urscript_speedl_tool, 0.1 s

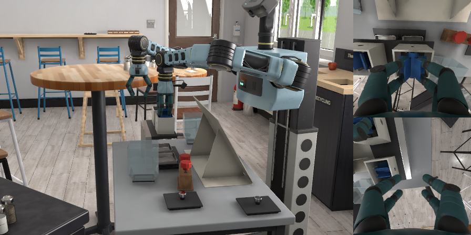R -164 346 1715, 0 100 0, -100 0 -3, 41, tips 19 -28 131, 19 29 132, -19 28 132, -19 -29 132. L -48 398 1586, -3 100 0, 19 0 -98, 12, tips 18 15 128, 19 -13 128, -19 -14 129, -19 14 129. Base. Camera 633, 0 26 97, 100 -1 0

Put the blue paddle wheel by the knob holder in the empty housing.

speedl(in_tool([0.000, 0.000, 0.000, 0.00, 0.00, 0.00]), a=5) # right
rq_move(163) # right
set_thumb([0.000, 0.000, 0.000]) # right
set_index([0.000, 0.000, 0.000]) # right
set_middle([0.000, 0.000, 0.000]) # right
set_ring([0.000, 0.000, 0.000]) # right
speedl(in_tool([-0.010, 0.005, 0.043, 0.00, 0.00, 0.00]), a=5) # left
rq_move(255) # left
set_thumb([0.000, 0.017, 0.011]) # left
set_index([0.000, 0.000, 0.000]) # left
set_middle([0.000, -0.011, 0.002]) # left
set_ring([0.000, 0.011, 0.002]) # left
set_base([0.000, 0.000, 0.00])
